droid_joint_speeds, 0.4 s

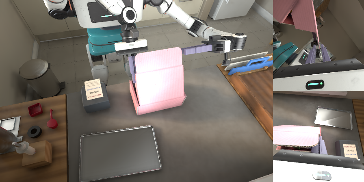R joints 150 -10 -127 111 -77 45 112, 448 43 922, 58 1 -81, -5 -100 -5, 2. L joints 21 53 4 89 143 -93 78, 417 267 1016, 1 -100 0, 81 1 59, 22. Torso joints 248. Base. Camera 867 -68 1473, -54 15 -83, 24 97 2

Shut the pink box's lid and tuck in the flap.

[0.00, 0.00, 0.00, 0.00, 0.00, 0.00, 0.00, 1.00, -0.02, -0.06, -0.04, 0.17, -0.05, 0.17, 0.06, 1.00, 0.000, 0.000, 0.000, 0.000]
